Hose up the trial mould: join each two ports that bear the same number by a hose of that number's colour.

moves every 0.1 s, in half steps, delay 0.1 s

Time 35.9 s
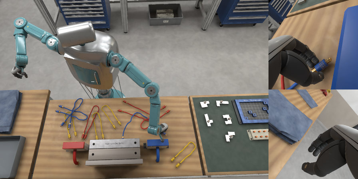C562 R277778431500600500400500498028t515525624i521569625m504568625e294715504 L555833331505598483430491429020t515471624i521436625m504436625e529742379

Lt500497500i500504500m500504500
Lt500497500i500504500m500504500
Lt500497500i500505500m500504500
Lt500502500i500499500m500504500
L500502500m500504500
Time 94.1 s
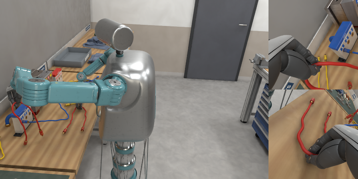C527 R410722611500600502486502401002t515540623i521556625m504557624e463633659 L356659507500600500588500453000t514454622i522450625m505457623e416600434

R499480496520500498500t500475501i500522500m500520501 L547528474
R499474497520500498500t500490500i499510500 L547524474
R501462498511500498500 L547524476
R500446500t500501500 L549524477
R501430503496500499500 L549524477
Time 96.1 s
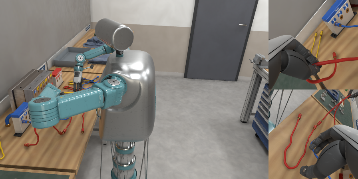C527 R410688611501600505487505401045t515517625i521577626m504577625e471621663 L387672491500600500599500484000t514454622i522450625m505457623e427608417

L511494493500458500500
L512496491500458500500
L511494493500458500500
L513496492499458497500
L513496492498458499500
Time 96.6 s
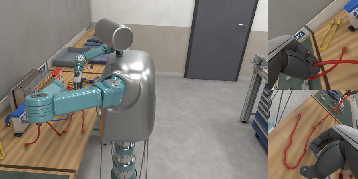C527 R410688611501600505487505401045t515517625i521577626m504577625e471621663 L390671489500600500597500522000t514454622i522450625m505457623e422607423

L515500493500458500500
L520512492500458500500e479506531
L526526488500460500500e481512529
L533542486500464500500
L538554484500468500500
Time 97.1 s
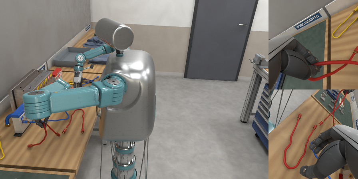C527 R410688611501600505487505401045t515517625i521577626m504577625e471621663 L396676486499600501583500556000t514454622i522450625m505457623e417611430

L540562484498474499500
L541566487499478497500
L539566486500480500500
L537566486500480500500e499546510
L534566487500482500500e499542508
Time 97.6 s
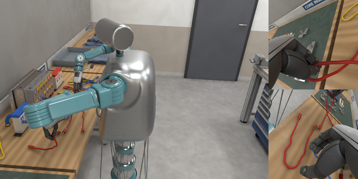C527 R410688611501600505487505401045t515517625i521577626m504577625e471621663 L406693482500600500569500572000t514454622i522450625m505457624e416624433

L529564491500484500500e501544509
L524558492500488500500e504540508
L519554494500490500500
L514552496500492500500
L513552498500494500500
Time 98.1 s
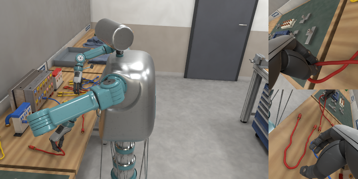C527 R410688611501600505487505401045t515517625i521577626m504577625e471621663 L412708480499600500561500580000t514454622i522450625m505457624e417634435

L511554498501494498500
L511554498
L509550499500496500500e504526512
L507544498500496500500t506468481i496527485e502520513
L504526499t504480489i498516492m500499498
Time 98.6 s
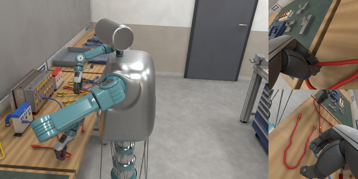C527 R410688611501600505487505401045t515517625i521577626m504577625e471621663 L414722480500600500557500582000t514454622i522450625m505457623e418642438

Lt501507500i500492500m499484502
Lt501527502i500475500m499470502
Lt501532503i501475500m499469503
Lt500526502i500480499m500480501
Lt500511500i500492499m501491500
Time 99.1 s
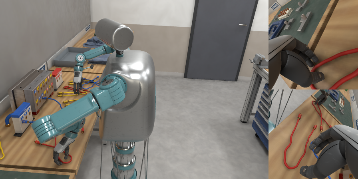C527 R410688611501600505487505401045t515517625i521577626m504577625e471621663 L415723480500600500557500582041t515481625i521425625m503426625e418643438

Lt500502500i500498500
hold
hold
hold
L498492499506500496500
L499484497513500492500
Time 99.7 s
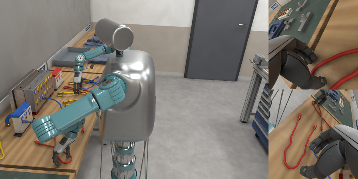C527 R410688611501600505487505401045t515517625i521577626m504577625e471621663 L415722480501600502557498582046t515484624i521423625m504423625e419642437

L499478497517500489500
L497476497517500489500
L499462497
L500444500
L502430501497500501500e493464495
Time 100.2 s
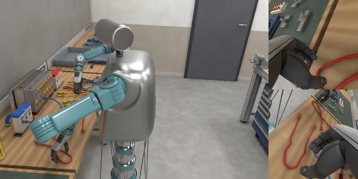C527 R410688611501600505487505401045t515517625i521577626m504577625e471621663 L415713480508599512556486581046t515484625i521423625m504423625e421635428

L499420502492500504500e487460502
L499414502492500506500e485458505
L499416502492500506500
L497428503492500504500
L497444503493500502500e486464514
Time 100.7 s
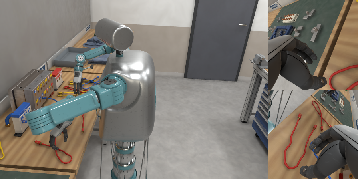C527 R410688611501600505487505401045t515517625i521577626m504577625e471621663 L414692480504600506557493582046t515484625i521423625m504423625e418625429

L497468503e489470513
hold
L498500499500500500500
hold
R501498503500504500500t500503500i500496500m500497500
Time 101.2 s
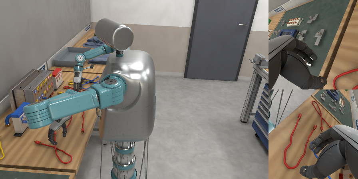C527 R410688611501600505487505401045t515517625i521577626m504577625e471621663 L414688480503600504557495582046t515484625i521423625m504423625e416621431

R505494510500516500500t500505500i500493500m500495500
R509488518499530502500t500505500m500495500
R513482528499546502500t500505500i500494500m500495500 L502500501
R518478534498556499500t500504500m500495500
R519476536498560499500t500508498i500493498m500497499
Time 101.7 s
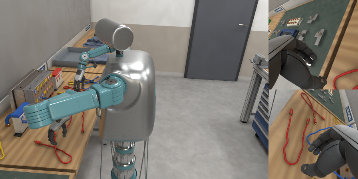C527 R413685616502600504457505410031t515523625i521569626m504570625e482617665 L414688480503600504557495582046t515484625i521423625m504423625e416621431

R518476538499562502500t500501500i500500499m500498500
R518476538499562502500t500501500i500501500
R521478537500562500500e570482495
R519480536500562500500e562488492
R519480536499562502500
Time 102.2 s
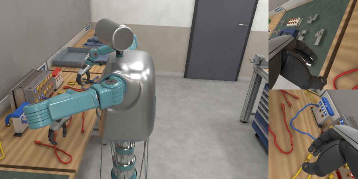C527 R418679626503600502415504447027t515526624i521568626m504568625e501612664 L414688480503600504557495582046t515484625i521423625m504423625e416621431

R519482536499562502500
R521484537498562499500
R519484536500562500500
R516486538499562502500
R514486543499562502500
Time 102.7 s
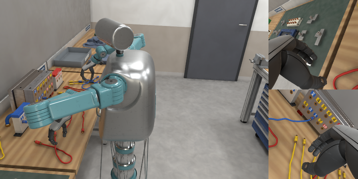C527 R423674636502600500400502500027t515526624i521568626m504568625e513609661 L414688480503600504557495582046t515484625i521423625m504423625e417621431

R510488548500562500500e515508495
R507488551500562500500e505510498
R507490551500562500500e502512501
R509488548502562501500e492506504
R512490544502560501500e488504504
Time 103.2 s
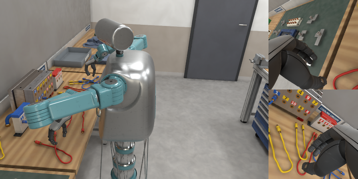C527 R426671649502600499416502554027t515526624i521568626m504568625e514611660 L414688480503600504557495582046t515484625i521423625m504423625e416621431

R514490539502560501500e483504507
R520490535502562501500
R523488530502562501500
R525490524502558501500
R524492517502546501500
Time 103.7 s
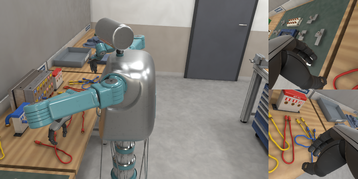C527 R431668657500600500457500590027t515526624i521568626m504568625e510611662 L414688480503600504557495582046t515484625i521423625m504423625e417621431

R518494510502532501500
R511498504500518500500
R504500501
hold
hold
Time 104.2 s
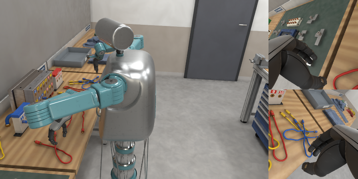C527 R433667659500600500471500596027t515526624i521568626m504568625e509611662 L414688480503600504557495582046t515484625i521423625m504423625e417621431

hold
B501497499
B502491497
B503483495
B504476493
B505470491
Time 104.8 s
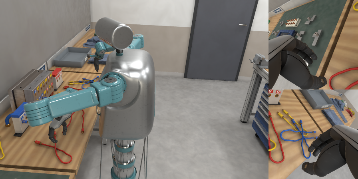C527 R434667666500600500472500596027t515526624i521568626m504568625e510611669 L412688488503600504558495581046t515484625i521423625m504423625e414621439

B506465489
B507459487
B507453485
B508448484
B509444483
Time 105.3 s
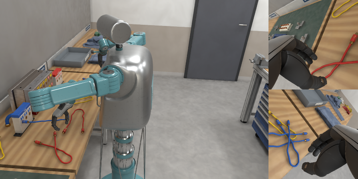C527 R439667693500600500477500597027t515526624i521568626m504568625e515611692 L408688516503600504562495578046t515484625i521423625m504423625e408621467

B510440482
B510437480
B511434479
B511431479
B511430478
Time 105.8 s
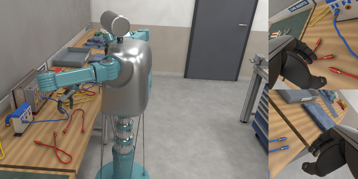C527 R449667732500600500485500599027t515526624i521568626m504568625e524611725 L404688558504600504568495573046t515484625i521423625m504423625e400621509

B511429478
B511429478
B511429478
B511430478
B511432479
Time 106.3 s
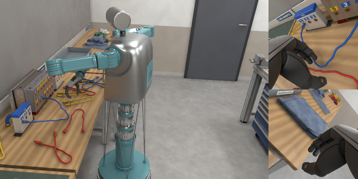C527 R463667775500600500493500600027t515526624i521568626m504568625e537611761 L404688605504600503574495567046t515484625i521423625m504423625e396621556

B511434480
B510437481
B509441481
B509445483
B509450484
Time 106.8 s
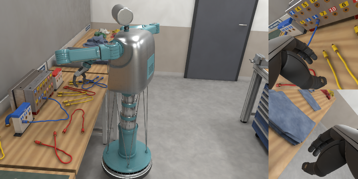C527 R478668810500600500500500600027t515526624i521568626m504568625e551611792 L407688645504600503579495562046t515484625i521423625m504423625e395621597

B508455486
B506460488
B505466490
B505472491
B504479493
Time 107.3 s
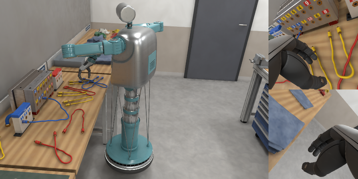C527 R489668832500600500505500600027t515526624i521568626m504568625e561611810 L410688670504600503581495558046t515484625i521423625m504423625e396621623

B503485495
B501492497
hold
hold
hold
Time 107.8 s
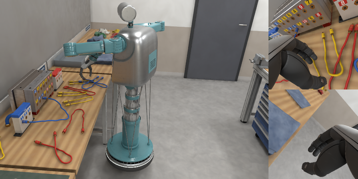C527 R491667836500600500506500600027t515526624i521568626m504568625e563611813 L411688675504600503582495557046t515484625i521423625m504423625e396621628

hold
hold
hold
hold
L472514507499490502500t500497500i500502500m500502500
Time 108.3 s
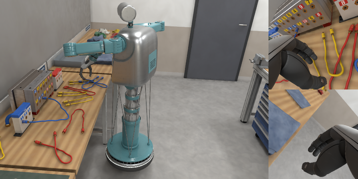C527 R491667836500600500506500600027t515526624i521568626m504568625e563611813 L411688675504600503582495557046t515484625i521423625m504423625e396621628

L443528518499480502500t500494500i500505500m500505500
L412538526497470503500i500505500
L394540530496462505500t500495500i500505500m500505500e496512535
L384538535496458505500t500496500i500505500m500505500e495512549
L384534535496460505500t500496500i500504500e498516554
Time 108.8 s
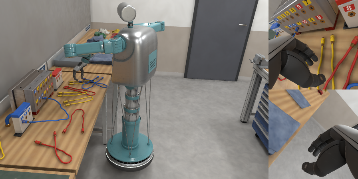C527 R491667836500600500506500600027t515526624i521568626m504568625e563611813 L388697682501600501562499578032t516477625i521430625m505430625e396624635

L398540530499466504500t500491498i500506499m500503499e501524558
L417550524499472504500t499499500i500501500m500501500
L445556517499480504500t500493498i500505499m500503499
L467550510499488504500t501486496i499510497m500506498
L483530505t500502500i500499500m499500500
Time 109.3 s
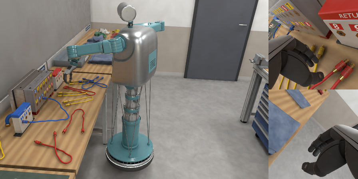C527 R491667836500600500506500600027t515526624i521568626m504568625e563611813 L369710687500600498543502590017t516467623i521437624m505435624e397632648

hold
Lt499510503
Li500497501m500499501
L498504499
L488522498501496503500
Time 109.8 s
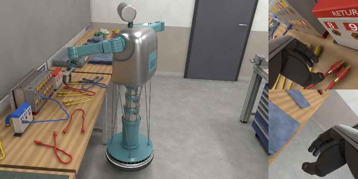C527 R491667836500600500506500600027t515526624i521568626m504568625e563611813 L368711687499600499543502590026t515474625i521433625m504433625e397633649

L478538496502494505500
L478544496502496505500
L484538497502498505500
L492526493501498503500
L493516489
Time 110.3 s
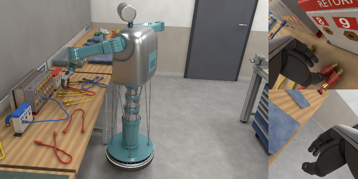C527 R491667836500600500506500600027t515526624i521568626m504568625e563611813 L363720686495600500539502592026t515474625i521433625m504433625e399638651

L494514492
L498516495
L500512500
hold
hold
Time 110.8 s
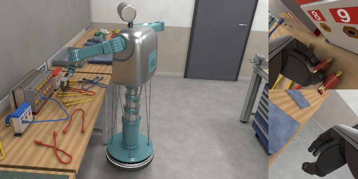C527 R491667836500600500506500600027t515526624i521568626m504568625e563611813 L363723685495600500539502592027t515474625i521433625m504433625e400640651

Lt500495500i500503500m500503500
Lt500493500i500505500m500505500
Li500506500m500505500
Lt500494500i500506500m500506500
Lt500499500i500506500m500506500
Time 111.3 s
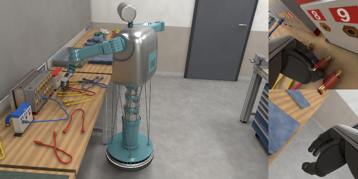C527 R491667836500600500506500600027t515526624i521568626m504568625e563611813 L363723685495600500539502592016t515468625i521437626m504438626e400640651

Li500501500m500506500
Li500500499m500506500
Lm500506500
Lt501490497i500508498m500502498
Lt503474490i499518494m501506495
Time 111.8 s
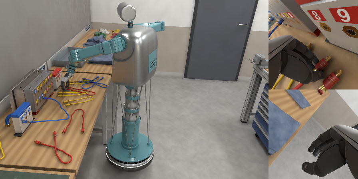C527 R491667836500600500506500600027t515526624i521568626m504568625e563611813 L363723685495600500539502592013t515469625i521439625m504445626e400640651

Lt505461481i498526489m501511493
Lt506459479i498528487m501513493
Lt505467485i498523490m500510495
Lt505472488i497520492m500508496
Lt505471488m501508496
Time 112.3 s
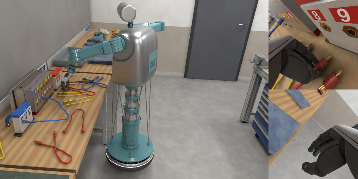C527 R491667836500600500506500600027t515526624i521568626m504568625e563611813 L363723685495600500539502592007t514465624i517440625m503446624e400640651

hold
hold
hold
L504478499t504470487i502522491m500509496e492480493
L506456500
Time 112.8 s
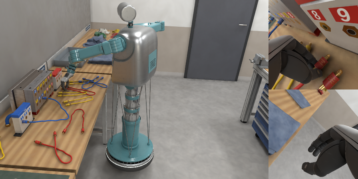C527 R491667836500600500506500600027t515526624i521568626m504568625e563611813 L363722685496600500539502592007t515465624i517440625m505446624e399638651

L509444499t504468485i503524490m500510496
L513442498502500501500t504466483i504525489m501510495
L521432495t505462480i504528487m501512494
L528422487503498503500t505461479i502529486
L527426461505496504500e492454433
